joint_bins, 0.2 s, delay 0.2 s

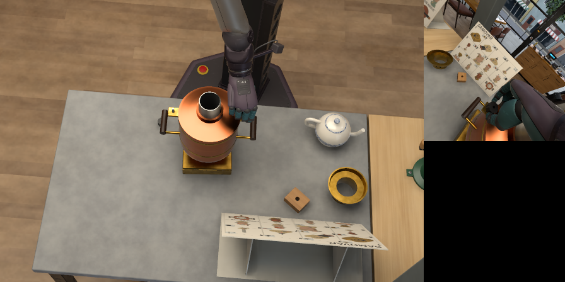R joints 5 55 27 121 8 -26 -39, 449 190 1063, 0 0 -100, 81 58 0, 12, tips 15 28 125, 15 66 126, 7 43 74, -10 40 66, -22 39 60. Torso joints 975. Base. Camera 1236 417 2571, -40 -16 -90, -44 90 3

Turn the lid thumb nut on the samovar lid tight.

97 126 123 124 212 101 142 0 128 129 128 128 127 128 128 128 126 128 128 126 128 129 127 127 128 128 128
